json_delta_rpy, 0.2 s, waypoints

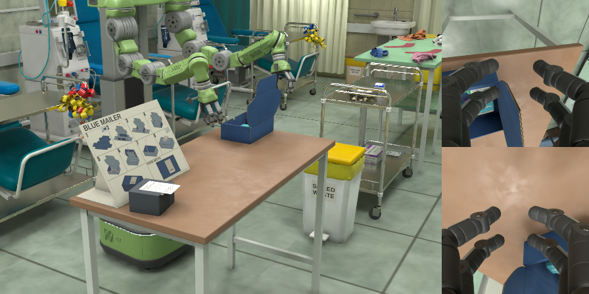R 654 -229 130, 19 16 -97, -88 47 -10, 30, tips 19 -23 146, 18 23 146, -18 22 146, -18 -22 146. L 695 258 175, 31 -17 -93, 95 12 30, 38, tips 18 27 147, 18 -27 147, -18 -27 146, -18 26 146. Base. Camera 2084 -2027 794, -58 75 -32, 79 61 0

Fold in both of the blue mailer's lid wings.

{"right": {"position": {"x": 39.5, "y": 22.4, "z": 16.3}, "rotation": {"roll": -1.9, "pitch": -4.6, "yaw": 16.0}, "grip": 0.27, "thumb": {"thumb_x": 0.0, "thumb_y": -2.1, "thumb_z": 0.7}, "index": {"index_x": 0.0, "index_y": 2.3, "index_z": 0.8}, "middle": {"middle_x": 0.0, "middle_y": 3.1, "middle_z": 0.6}, "ring": {"ring_x": 0.0, "ring_y": -3.1, "ring_z": 0.6}}, "left": {"position": {"x": -0.5, "y": -0.1, "z": 0.4}, "rotation": {"roll": -0.1, "pitch": -0.2, "yaw": 0.2}, "thumb": {"thumb_x": 0.0, "thumb_y": 0.2, "thumb_z": -0.2}, "index": {"index_x": 0.0, "index_y": -0.1, "index_z": -0.3}, "middle": {"middle_x": 0.0, "middle_y": -0.4, "middle_z": 0.1}, "ring": {"ring_x": 0.0, "ring_y": 0.5, "ring_z": -0.2}}, "base": {"forward": 0.0, "left": -0.1, "turn_left": 0.0}}
